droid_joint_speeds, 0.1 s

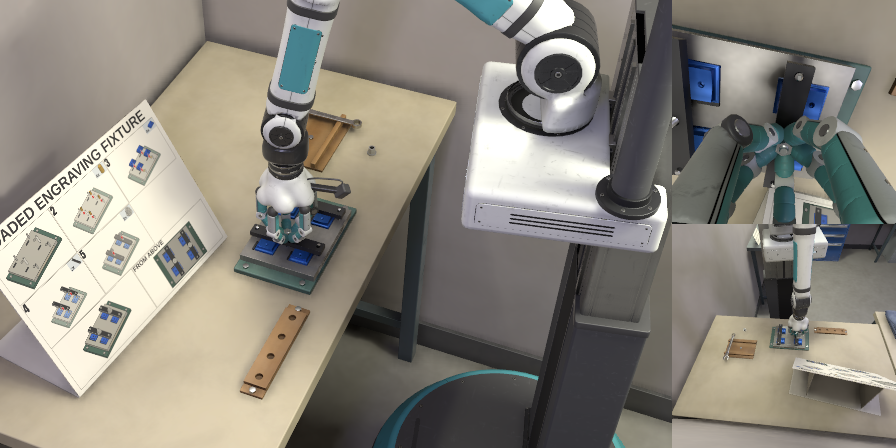R joints -4 47 121 0 11 -32, 471 27 62, 1 0 -100, 81 58 0, 9, tips 0 -13 145, 12 -4 145, 7 10 145, -7 10 146, -13 -4 146. Torso joints 874. Base. Camera 157 1304 1364, 13 -70 -70, -98 -18 1

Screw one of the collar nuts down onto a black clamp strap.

[0.01, 0.01, -0.02, 0.31, 0.05, 1.63, 1.00, 0.000, 0.000, 0.000, 0.000, 0.000, 0.000, 0.000, 0.000, 0.000, 0.000, 0.000, 0.000, 0.000, 0.000, 0.000, 0.000, 0.000, 0.000, 0.00]
